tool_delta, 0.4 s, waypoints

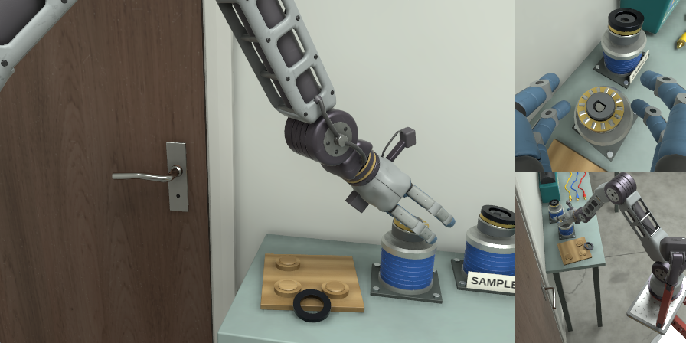R 257 343 800, 68 63 37, 40 10 -91, 90, tips 19 -53 147, 18 53 147, -18 46 147, -18 -46 147. Base. Camera 471, 0 32 95, 100 0 0

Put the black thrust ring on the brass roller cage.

R503500496500500500498t500503500i500499500m500505499r500495499 B500500500
